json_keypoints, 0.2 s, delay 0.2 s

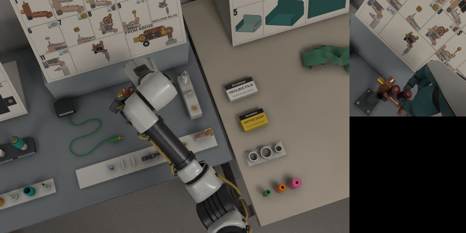R 559 -470 203, 0 0 -100, 93 -36 0, 4, tips 15 34 124, 16 62 125, 6 45 63, -10 42 56, -22 41 51. Base. Camera 200 -209 1327, 19 -22 -96, -75 -66 0
{"arm": {"points": [559.6, -470.0, 323.5, 548.1, -465.3, 203.5, 570.6, -474.1, 203.4], "thumb": [15.1, 34.5, 123.9], "index": [15.8, 62.3, 125.1], "middle": [6.4, 45.1, 63.0], "ring": [-9.9, 41.9, 55.9], "little": [-21.8, 41.3, 50.9]}, "base": [0.0, 0.0, 0.000]}

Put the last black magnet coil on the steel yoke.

{"arm": {"points": [557.1, -467.1, 321.6, 549.0, -464.9, 201.4, 567.7, -472.1, 201.7], "thumb": [16.0, 46.8, 119.9], "index": [17.4, 50.9, 121.6], "middle": [6.4, 44.8, 63.3], "ring": [-10.2, 41.4, 56.2], "little": [-20.9, 40.4, 51.3]}, "base": [0.0, -0.1, 0.000]}
